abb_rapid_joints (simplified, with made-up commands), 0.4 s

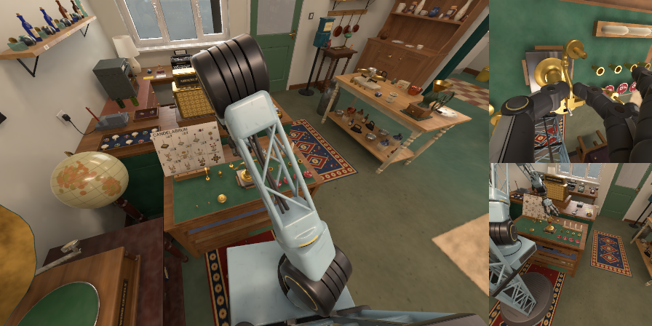R joints -35 36 -24 105 -8 45 101, 692 92 211, 4 -34 -94, 17 -92 34, 2, tips 0 -13 175, 30 95 176, 0 12 178, -30 99 175. Torso joints 536. Base. Head -8 49. Camera 17 193 909, 65 -9 -75, -14 -99 0
MoveAbsJ [-34.9,36.1,-24.0,105.2,-8.4,44.6,100.9], v10, fine, tool0;
g_MoveTo 1.7;
Set_thumb [0.0,-13.1,175.4];
Set_index [30.3,94.5,176.0];
Set_middle [0.0,11.9,177.9];
Set_ring [-30.3,99.5,174.9];
Set_torso [535.6];
Set_base [0.0,0.0,0.0];
Set_head [-8.0,48.9];

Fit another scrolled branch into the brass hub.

MoveAbsJ [-34.8,36.8,-23.9,105.4,-8.2,43.6,101.0], v30, fine, tool0;
g_MoveTo 0.0;
Set_thumb [0.0,9.0,164.4];
Set_index [30.3,94.4,176.1];
Set_middle [0.0,-23.0,156.9];
Set_ring [-30.3,99.3,175.0];
Set_head [-8.1,48.9];
